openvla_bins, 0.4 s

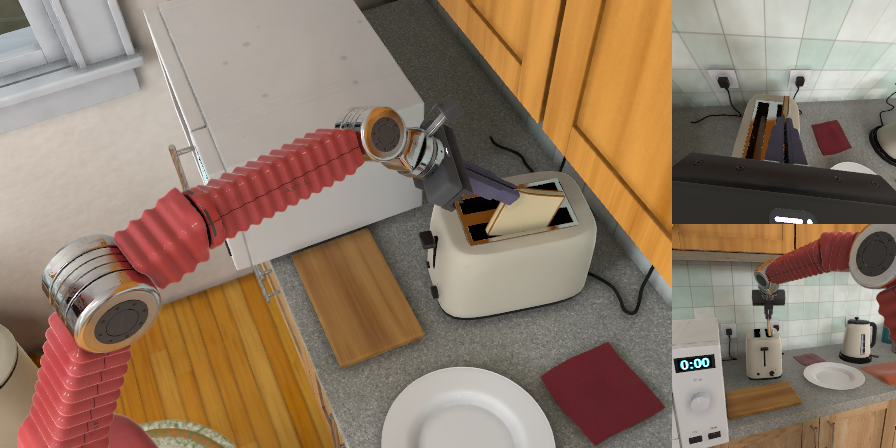R 265 -48 1183, 80 27 53, 14 78 -61, 3. Camera 2110, -7 -61 -79

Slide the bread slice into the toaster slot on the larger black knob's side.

129 144 148 128 128 128 5
